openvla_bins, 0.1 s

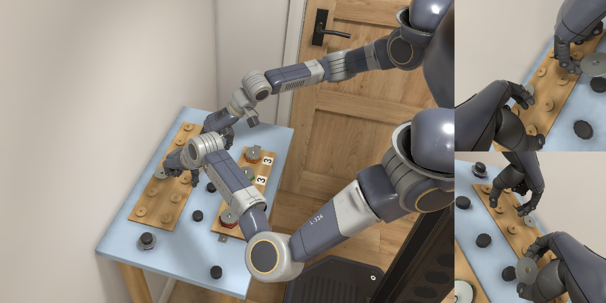R -30 -12 1212, 0 70 72, -99 11 -11, 42, tips 15 18 124, 24 75 125, 6 75 125, -10 42 57, -22 42 51. L -117 72 1133, 1 70 71, 70 50 -50, 52, tips 15 -13 125, 24 -80 126, 6 -80 126, -10 -40 66, -21 -39 60. Base. Camera 935, 0 -70 -72

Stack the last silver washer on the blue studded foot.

142 137 119 128 126 126 73 128 128 128 128 128 128 128 128 128 128 128 128 128 128 128 113 120 138 128 127 126 139 128 128 128 128 128 128 128 128 128 128 128 128 128 128 128 128 128 128
